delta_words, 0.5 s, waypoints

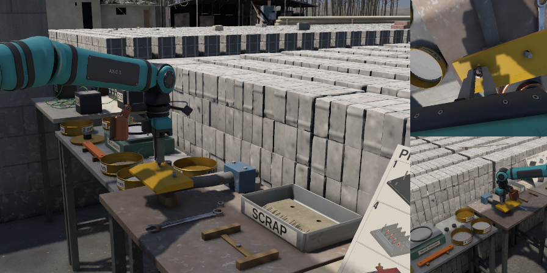R -132 390 1262, 0 100 0, 39 0 -92, 16. Camera 511, 0 25 97, 100 1 0

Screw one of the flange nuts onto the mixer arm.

R down 10 close 16
